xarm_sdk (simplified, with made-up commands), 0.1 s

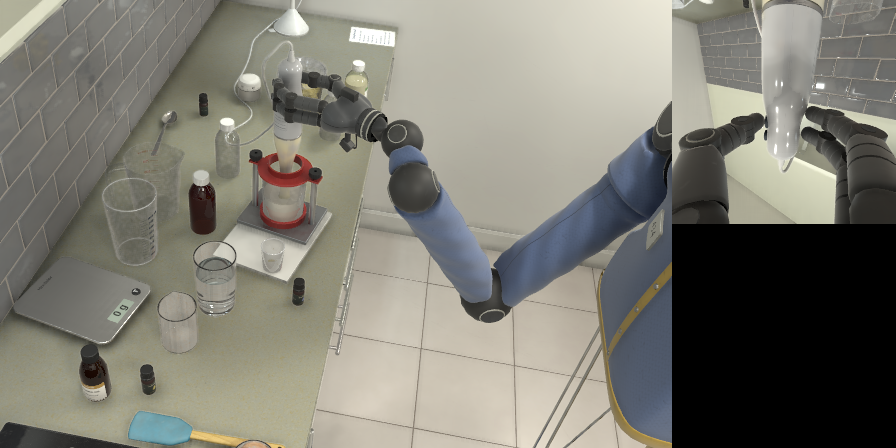R 807 -340 1272, 88 -48 0, 48 88 0, 51, tips 0 -37 177, 15 37 178, -15 35 178. Base. Camera 559 892 2022, 8 -75 -66, -98 -18 8
arm.set_servo_cartesian([806.8, -340.5, 1271.9, -87.4, 89.8, -115.8])
arm.set_gripper_position(285)
arm.move_thumb(0.0, -37.4, 176.6)
arm.move_index(15.2, 37.2, 177.8)
arm.move_middle(-15.2, 35.1, 177.7)
base.move(0.0, 0.0, 0.0)

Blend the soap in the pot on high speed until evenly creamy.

arm.set_servo_cartesian([807.1, -340.4, 1271.7, -85.8, 89.7, -114.1])
arm.set_gripper_position(354)
arm.move_thumb(0.0, -44.1, 176.6)
arm.move_index(15.2, 41.8, 177.8)
arm.move_middle(-15.2, 41.1, 177.7)
